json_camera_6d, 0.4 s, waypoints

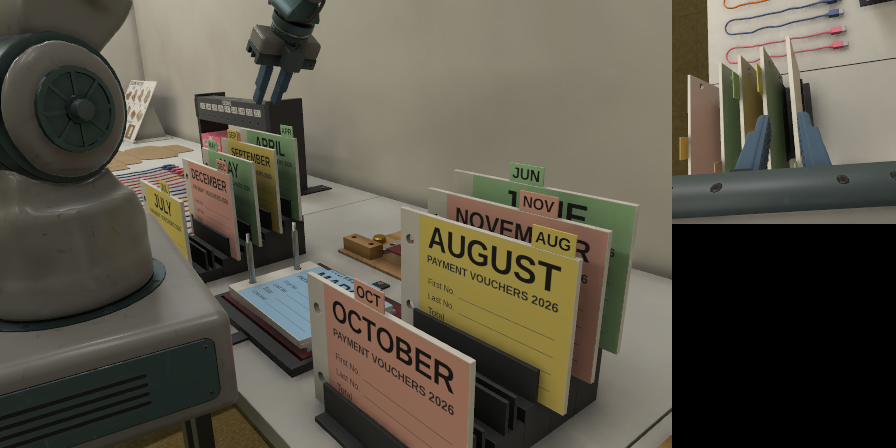R -122 -227 947, -37 70 61, 81 -8 58, 25. Base. Camera 364, -5 -95 -31
{"arm": {"position": [-0.122, -0.227, 0.947], "rotation": [-0.452, -0.711, 0.539, 0.813, -0.080, 0.576], "gripper": 0.025}, "base": [0.000, 0.000, 0.000]}

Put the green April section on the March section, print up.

{"arm": {"position": [-0.140, -0.196, 0.993], "rotation": [-0.512, -0.709, 0.485, 0.813, -0.217, 0.540], "gripper": 0.025}, "base": [0.000, 0.000, 0.000]}
